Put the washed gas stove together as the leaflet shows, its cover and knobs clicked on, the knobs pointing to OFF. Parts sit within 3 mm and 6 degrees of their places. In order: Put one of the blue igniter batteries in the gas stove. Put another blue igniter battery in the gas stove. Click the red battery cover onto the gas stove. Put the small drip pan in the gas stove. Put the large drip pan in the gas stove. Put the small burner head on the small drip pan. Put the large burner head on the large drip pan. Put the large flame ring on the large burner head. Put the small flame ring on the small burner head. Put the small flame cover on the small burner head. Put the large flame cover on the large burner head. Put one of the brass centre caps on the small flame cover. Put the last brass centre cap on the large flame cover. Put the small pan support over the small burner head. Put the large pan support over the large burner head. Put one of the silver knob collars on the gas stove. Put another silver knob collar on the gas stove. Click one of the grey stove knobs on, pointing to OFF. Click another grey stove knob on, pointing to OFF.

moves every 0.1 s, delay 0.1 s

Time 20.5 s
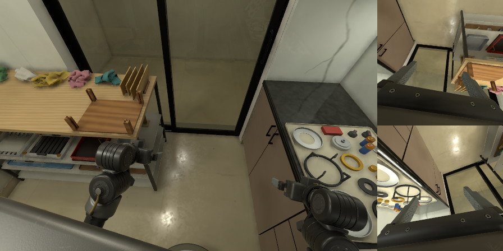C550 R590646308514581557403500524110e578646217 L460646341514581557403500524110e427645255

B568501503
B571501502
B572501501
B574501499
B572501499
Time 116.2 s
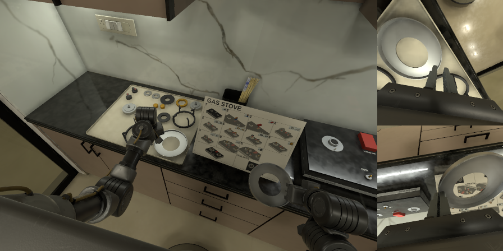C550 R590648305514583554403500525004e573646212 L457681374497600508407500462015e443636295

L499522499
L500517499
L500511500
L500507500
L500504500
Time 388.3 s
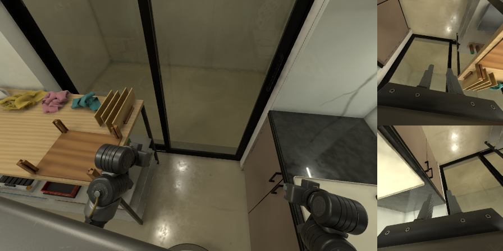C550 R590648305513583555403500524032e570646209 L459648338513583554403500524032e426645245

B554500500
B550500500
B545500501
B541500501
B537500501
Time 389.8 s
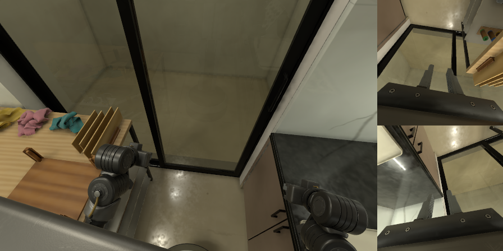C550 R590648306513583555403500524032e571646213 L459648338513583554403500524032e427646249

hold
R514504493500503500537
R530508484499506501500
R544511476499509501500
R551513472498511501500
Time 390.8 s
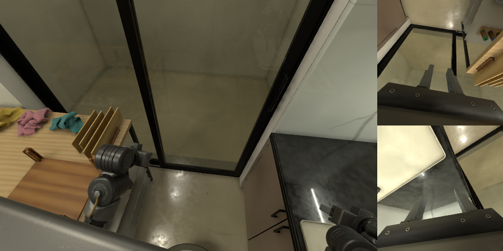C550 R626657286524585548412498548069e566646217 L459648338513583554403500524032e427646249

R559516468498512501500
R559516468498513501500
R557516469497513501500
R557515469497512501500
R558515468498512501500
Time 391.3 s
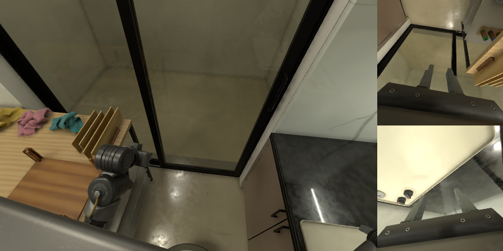C550 R656665270531587539424498565069e575645231 L459648338513583554403500524032e427646249

R558515468498512501500
R557515469498513501500
R556515469497512501500
R556515469497512501500
R556514469498512501500
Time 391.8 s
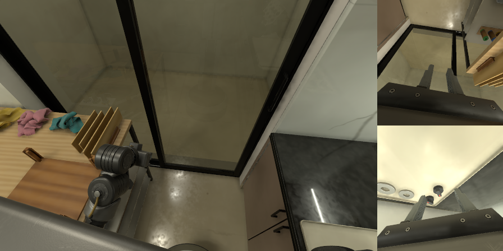C550 R685673254535589529439498579069e594637249 L459648338513583554403500524032e427646249

R555514470498512501500
R549512473498511501500e547472503
R542510477498509501500e541475497
R535507481499508500500
R528506485499506500500
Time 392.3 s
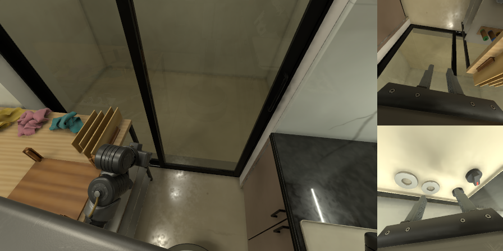C550 R711680240538591519456499590069e621621253 L459648338513583554403500524032e427646249

R516503491
R506500497
hold
hold
R499510501500501500500
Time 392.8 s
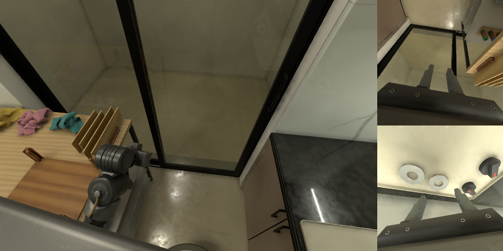C550 R715681238538591518458500591069e625619251 L459648338513583554403500524032e427646249

R499520500
R499522500
R500516500
R500510500
R500506500
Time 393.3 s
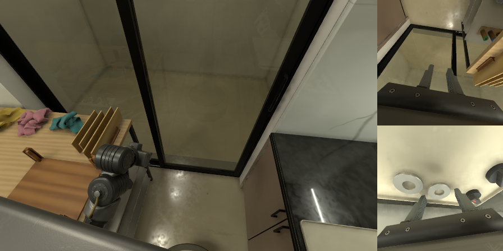C550 R715689238538591518459500591069e625619251 L459648338513583554403500524032e427646249

R500503500
R500502500500500500480
hold
hold
hold
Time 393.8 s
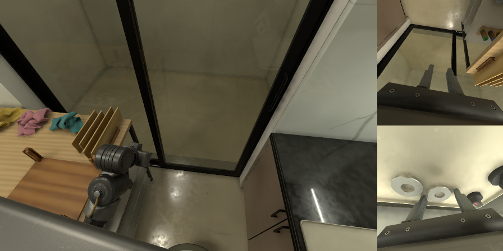C550 R715690238538591517459500591060e625619250 L459648338513583554403500524032e427646249

hold
hold
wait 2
R499488500
R498476500
R490466505500497499500
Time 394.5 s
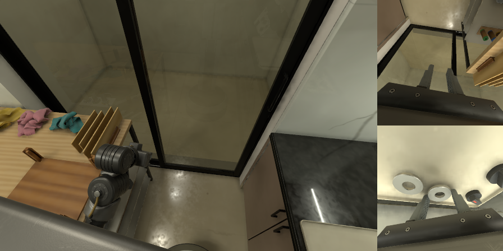C550 R715686238538591517459500591054e624619251 L459648338513583554403500524032e427646249

R479463511501493499500e481511507
R463469521502490499500e468520506
R451479528502489499500e457528501
R443487532502488499500
R443487532502488499500
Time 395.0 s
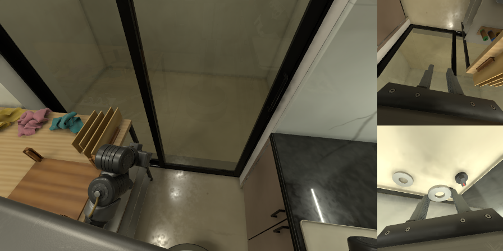C550 R696672249537589525445500583054e606631252 L459648338513583554403500524032e427646249

R442487531502487499500
R442488531503487499500
R442488531503488500500e461520465
R442487532502488500500e465516463
R442487531502488499500e468513465
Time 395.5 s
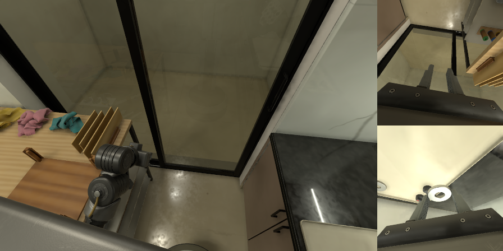C550 R666665265533588535429498570054e585643235 L459648338513583554403500524032e427646249

R441487531502488499500e469509470
R441487531502488499500e473506472
R442487530502488499500e477504474
R442487530502488499500
R442486531502488499500
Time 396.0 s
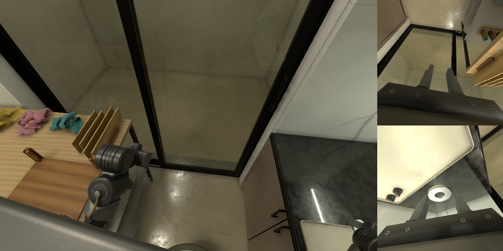C550 R636658281527586544416499554054e572646219 L459648338513583554403500524032e427646249

R443486531502488499500
R442486531502488499500
R443486531502489499500
R445486530502489499500
R450488527502490499500
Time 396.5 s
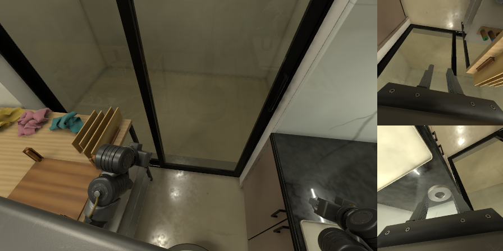C550 R607652296519584551407500536054e573646209 L459648338513583554403500524032e427646249

R457490523502491499500
R464492519501492499500
R471493516501494500500
R483496509
hold
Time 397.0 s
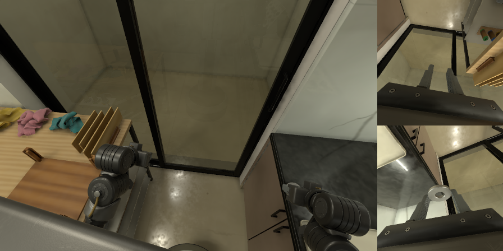C550 R591648305514583554403500526054e576645211 L459648338513583554403500524032e427646249

R499499500500499500500
hold
hold
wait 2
B500500499
B500500496
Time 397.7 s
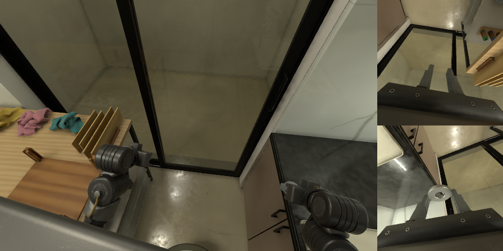C550 R590648305514583554403500525054e575646212 L459648338513583554403500524032e427646249

B500500490
B500500484
B500500478
R501500500 L501500500 B500500473
B500500468
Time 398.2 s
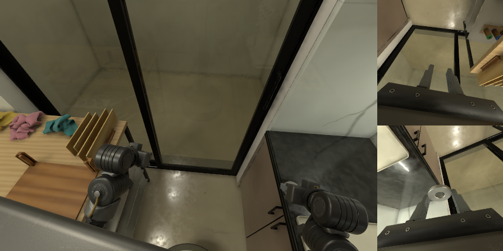C550 R590648305514583554403500525054e575646211 L459648338513583554403500524032e428646250

B500500463
B500500458
R500500499 B500500453
B500500449
B500500445
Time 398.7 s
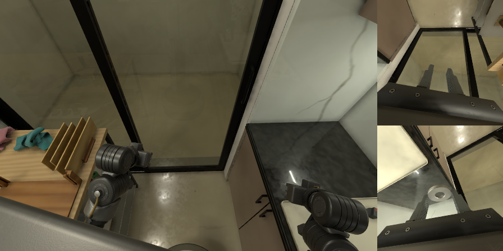C550 R590648305514583554403500525054e575646210 L459648338513583554403500524032e428646250

L501500500 B500500440
B500500436
R501500500 B500500432
B500500429
B500500425
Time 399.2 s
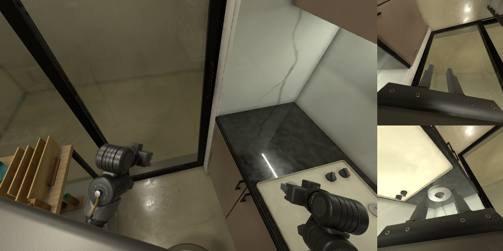C550 R591648305514583554403500525054e575646210 L459648338513583554403500524032e428646251

B500500423
R500500499 B500500420
B500500418
B500500416
R500499500500501500500 B500500414
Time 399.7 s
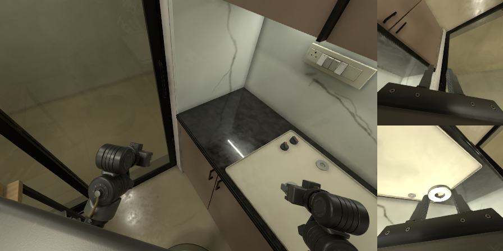C550 R591648305514583554403500525054e575646211 L459648338513583554403500524032e427646249

B500500412
L501499500 B500500411
B500500410
R500500499 B500500410
B500500409
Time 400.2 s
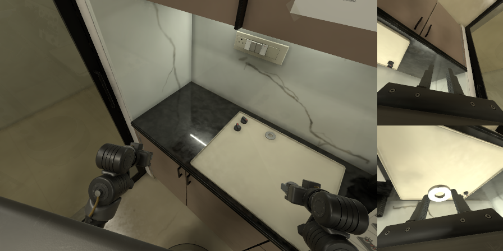C550 R590648305514583554403500525054e575646209 L459648338513583554403500524032e428646252

B500500410
B500500411
R500500500 B500500411
B500500412
B500500414
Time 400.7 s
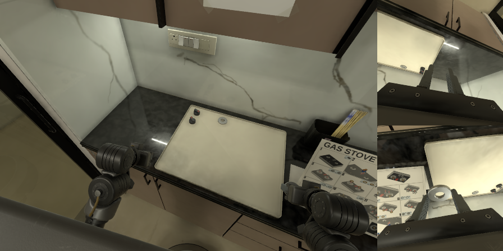C550 R591648305514583554403500525054e575646209 L459648338513583554403500524032e428646252

B500500417
B500500419
L499500500 B500500421
B500500425
B500500428
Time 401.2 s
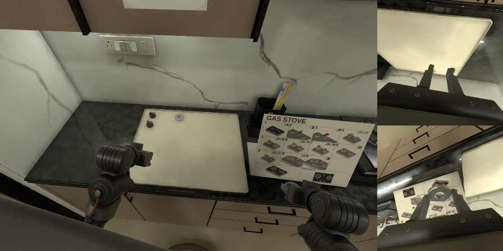C550 R591648305514583554403500525054e575646209 L459648338513583554403500524032e428646251

B500500432
B500500434
B500500439
B500500443
R499500501 L499500499 B500500447
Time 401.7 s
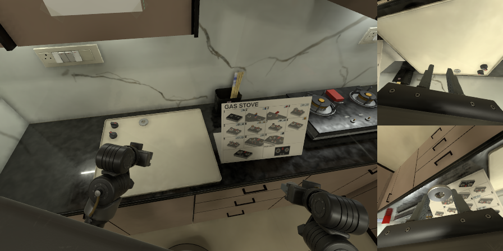C550 R591648305514583554403500525054e575646210 L459648338513583554403500524032e428646251

B500500452
B500500457
B500500461
B500500466
B500500471
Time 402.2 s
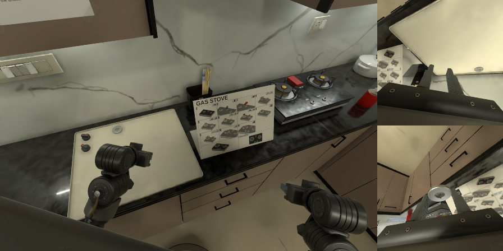C550 R590648305514583554403500525054e576646211 L459648338513583554403500524032e427646250

B500500477
L499500500 B500500482
R499499501500499500500 B500500488
B500500493
hold
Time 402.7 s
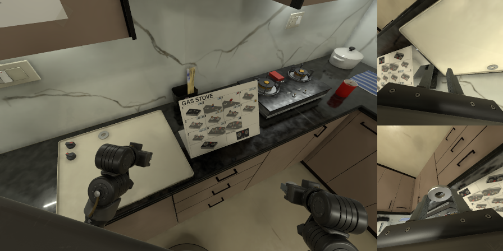C550 R590648305514583554403500525054e575646212 L459648338513583554403500524032e427646249

hold
hold
L488505509499500500537
L475511519498500501500
L464516528497500501500
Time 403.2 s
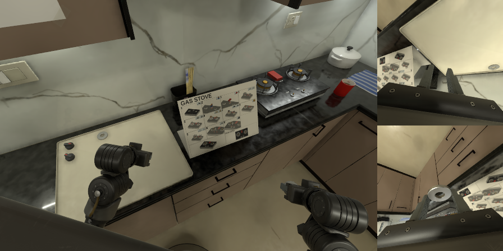C550 R590647306514583554403500524054e575646212 L456649341513583553403500524043e431646251

L456519533496499501500
L452521536496499501500
L451522536496499502500
L450522536495499502500
L449522537495499502500
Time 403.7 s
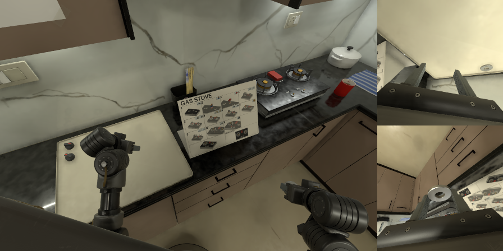C550 R590648305514583554403500524054e575646212 L433660357512587548403501523069e447644270

L449521537496499502500
L450521537496499502500
L449521537496500502500
L449521537496500502500
L451521536496499502500
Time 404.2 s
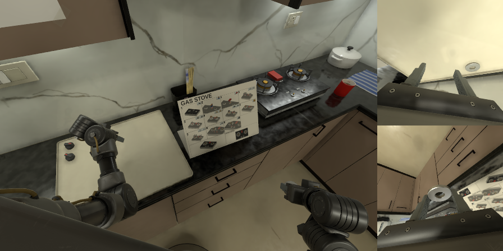C550 R590648305514583554403500524054e575646212 L408671376510591541403501523069e444634297

L452520535496499502500
L457517531496499502500
L461514527
L469511521498499501500
L477508516
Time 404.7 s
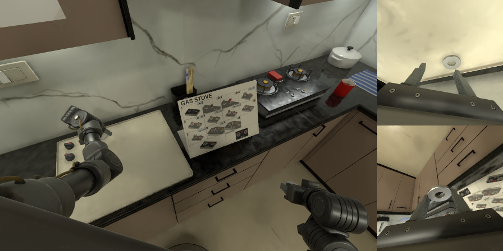C550 R590648305514583554403500524054e575646212 L386681392508593535403500522069e428620315

L487504509499500501500
L495501504
hold
hold
hold
